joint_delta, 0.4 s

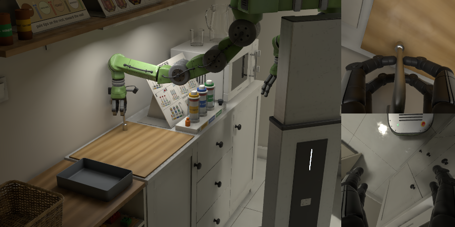R joints -13 -41 71 88 105 165 28, 366 -129 936, 0 0 -100, 0 100 0, 126, tips 18 -74 147, 18 74 147, -18 74 147, -18 -74 147. L joints 54 41 11 47 138 122 64, 417 664 886, 0 0 -100, -94 33 0, 8, tips 18 14 130, 18 -10 130, -18 -6 130, -18 6 130. Torso joints 743. Base. Camera -1680 1009 1749, 89 -25 -38, -27 -96 -1

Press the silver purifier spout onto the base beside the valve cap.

R500500500501500500500500 L500497511504489519489492t500482489i500525482m500522482r500478482 B500500500
